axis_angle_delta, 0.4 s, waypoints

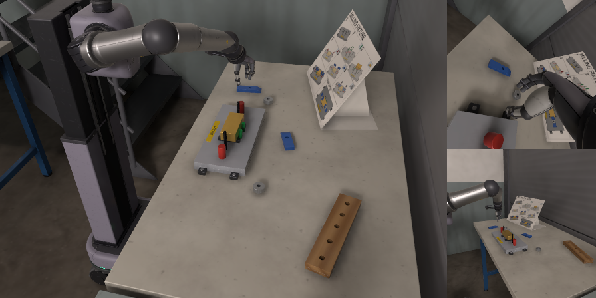R 474 117 1001, 0 0 -100, 42 91 0, 42, tips 13 12 104, 20 67 106, 6 67 106, -8 34 55. Base. Camera 749 -1165 1700, -21 76 -61, 97 24 -4

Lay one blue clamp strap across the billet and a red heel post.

position: -0.7 10.3 -2.9; rotation: 0.01 0.01 1.00 22.7; gripper: 4.2; thumb: 0.0 0.0 0.0; index: 0.0 -0.1 0.0; middle: 0.0 0.1 0.0; ring: 0.0 0.0 0.1
base: 0.0 0.0 0.0
